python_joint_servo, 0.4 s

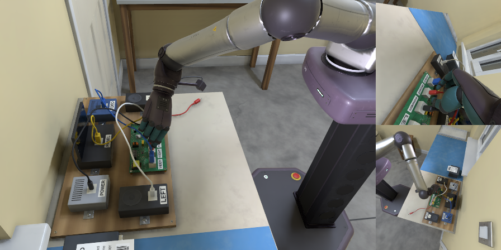R joints -34 73 -52 90 -69 -79 17, 605 121 75, 39 8 -92, -8 100 5, 11, tips 15 29 124, 15 66 126, 7 44 72, -10 40 66, -21 39 59. Torso joints 710. Base. Camera 545 690 656, -5 -74 -68, -100 4 3
arm.servo_j([-0.589, 1.267, -0.913, 1.568, -1.206, -1.373, 0.294])
arm.gripper.move(0.011)
arm.move_thumb(0.015, 0.029, 0.124)
arm.move_index(0.015, 0.066, 0.126)
arm.move_middle(0.007, 0.044, 0.072)
arm.move_ring(-0.010, 0.040, 0.066)
arm.move_little(-0.021, 0.039, 0.059)
torso.move(0.710)
base.move(0.000, 0.000, 0.000)

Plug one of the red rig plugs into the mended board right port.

arm.servo_j([-0.592, 1.268, -0.911, 1.568, -1.204, -1.370, 0.294])
arm.move_index(0.015, 0.065, 0.126)
arm.move_middle(0.006, 0.043, 0.074)
arm.move_ring(-0.010, 0.041, 0.068)
